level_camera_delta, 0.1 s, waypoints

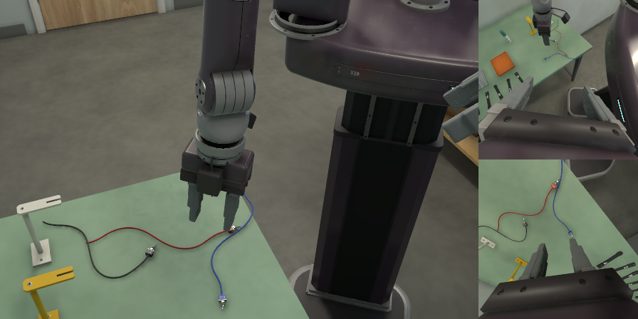R -44 583 532, -11 99 -8, 96 9 -27, 44. L 282 390 535, -67 73 9, 35 20 91, 94. Camera 1638, 0 66 75, 100 0 0

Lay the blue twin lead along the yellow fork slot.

R501515491492489500500 L500500500500500500500
